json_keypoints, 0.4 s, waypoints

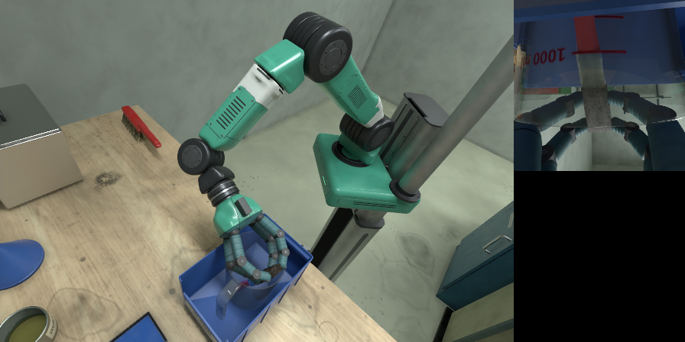R 367 445 1060, -59 71 -39, -77 -64 0, 22, tips 18 -23 146, 18 15 145, -18 19 146, -18 -19 146. Camera 458 662 1516, -11 -72 -69, -99 0 15
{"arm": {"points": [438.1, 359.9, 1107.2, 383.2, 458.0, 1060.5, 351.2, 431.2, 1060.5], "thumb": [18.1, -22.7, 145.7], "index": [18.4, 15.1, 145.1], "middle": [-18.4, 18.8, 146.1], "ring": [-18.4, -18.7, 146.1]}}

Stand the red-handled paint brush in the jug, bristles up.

{"arm": {"points": [438.2, 359.4, 1106.7, 387.3, 460.8, 1059.9, 347.3, 427.4, 1059.9], "thumb": [18.1, -28.3, 145.9], "index": [18.4, 20.3, 145.3], "middle": [-18.4, 24.1, 146.3], "ring": [-18.4, -24.3, 146.3]}}
